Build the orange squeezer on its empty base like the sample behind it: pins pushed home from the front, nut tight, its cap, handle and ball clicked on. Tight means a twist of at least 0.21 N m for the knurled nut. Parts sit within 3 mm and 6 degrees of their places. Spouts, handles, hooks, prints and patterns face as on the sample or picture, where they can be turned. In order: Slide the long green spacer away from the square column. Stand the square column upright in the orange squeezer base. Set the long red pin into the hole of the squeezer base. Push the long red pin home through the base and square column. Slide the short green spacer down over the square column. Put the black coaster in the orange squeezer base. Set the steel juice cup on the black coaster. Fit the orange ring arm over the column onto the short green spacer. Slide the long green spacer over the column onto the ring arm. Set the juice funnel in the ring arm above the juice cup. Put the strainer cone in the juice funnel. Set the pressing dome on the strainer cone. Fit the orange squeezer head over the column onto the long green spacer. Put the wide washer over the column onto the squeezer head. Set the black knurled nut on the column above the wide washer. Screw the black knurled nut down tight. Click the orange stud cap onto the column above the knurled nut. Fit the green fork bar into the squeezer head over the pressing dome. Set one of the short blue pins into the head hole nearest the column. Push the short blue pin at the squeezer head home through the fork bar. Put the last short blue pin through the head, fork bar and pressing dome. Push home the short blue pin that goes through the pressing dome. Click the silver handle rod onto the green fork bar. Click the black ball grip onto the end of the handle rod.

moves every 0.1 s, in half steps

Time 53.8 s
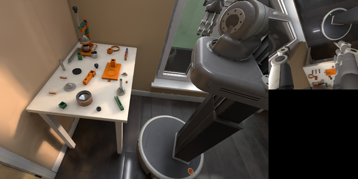C547 R626578473500600500465500406152t500408676i530590678m500590678r470590678e584446409

Rt500501500i500499500m500499500r500499500
R493496500t500509500i500491500m500491500r500491500
R483490500500498500500t500512500i500488500m500488500r500488500
R462490499500490500500t500510499i500489499m500489499r500489499
R439498498500482500500t500508499i500490499m500490499r500490499
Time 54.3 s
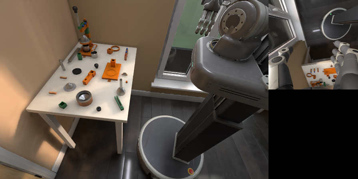C547 R622576473500600500468500405136t500419676i530578678m500578678r470578678e582445407

R423506500501468502500t500507500i500489500m500489500r500489500
R414510499500452503500t500507500i500488500m500488500r500488500
R417510499500442503500t500507500i500488500m500488500r500488500
R427510499500440503500t500508499i500488500m500488500r500488500
R432510498499440506500t500508499i500488500m500488500r500488500
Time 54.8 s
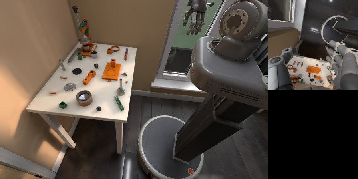C547 R598579473498600500518500402105t500430676i530558678m500558678r470558678e579443403

R433510500499440506500t500509500i500488500m500488500r500488500
R433508500498440504500t500510500i500488500m500488500r500488500e500502503
R430508500498440504500t500511500i500488500m500488500r500488500e498502504
R433510500500440503500t500511500i500488500m500488500r500488500e493504508
R433510500500442503500t500511500i500489500m500489500r500489500e490506510
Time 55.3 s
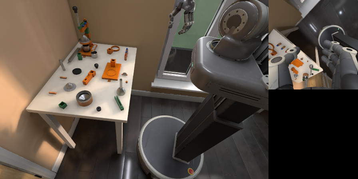C547 R579582473496600496570500429072t500444676i530540678m500540678r470540678e577444404

R433508500497442502500t500511500i500495500m500495500r500495500e488508511
R433508500497440502500t500512500i500496500m500496500r500496500
R433510500497440502500t500512500
R433510500497440502500t500507500i500499500m500499500r500499500
R430510500497440502500t500504499i500496499m500496499r500496499
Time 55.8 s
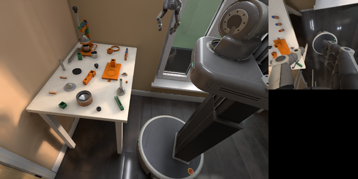C547 R562584473498600492596500473054t500458676i530535678m500535678r470535678e573447408

R430510500498440501500t500504500i500499500m500499500r500499500
R433508500498442501500t500505499i500498500m500498500r500498500
R432508498497442500500t500512497i500495499m500495499r500495499
R430510500497440500500t500503500i500499500m500499500r500499500
R431510501497440500500i500502500m500502500r500502500e480520520
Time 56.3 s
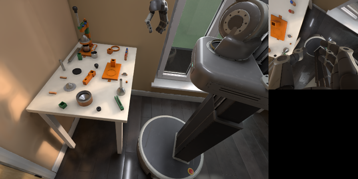C547 R541587473505599489593500536042t500466675i530531677m500531677r470531677e566451412

R433510500497440500500
R434510499497440500500t500498501
R430510497497440500500
R429508498499442498500
R430508500499440498500
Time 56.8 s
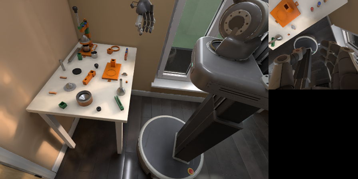C547 R522589473512599492558500582047t500464676i530534678m500534678r470534678e558457416

R433510500499440498500
R432510498499440498500
R432510498500440497500
R432510498500440497500
R432510496500440497500e472526506
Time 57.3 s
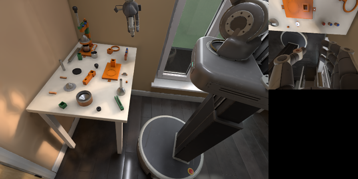C547 R503592473517598499503500600047t500464676i530534678m500534678r470534678e549465418

R433508497500442497500
R432508498500442497500
R432510498502440499500
R433510497502440499500
R435510496502440499500
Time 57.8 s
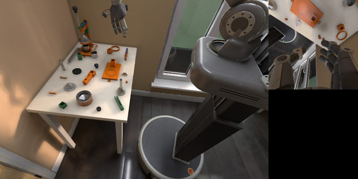C547 R484595473517598510448501585047t500464676i530534678m500534678r470534678e540472419

R433510497503440498500
R432510498503440498500
R432510498503440500500
R434508499503440500500
R437510499504440499500
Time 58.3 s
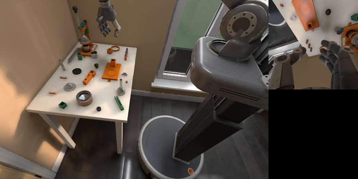C547 R466597473510597520409501542047t500464676i530534678m500534678r470534678e533478418

R433512497504440499500e486526508
R430516497503440500500
R431518501503446500500
R431522501503454500500
R442526498501466502500
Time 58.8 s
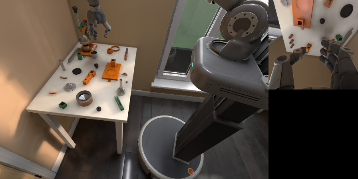C547 R446603473499597525400501493047t500464676i530534678m500534678r470534678e528488420

R463530500501480502500
R483536500502490503500
R494542499501494502500
R499534498501496502500
R500516500
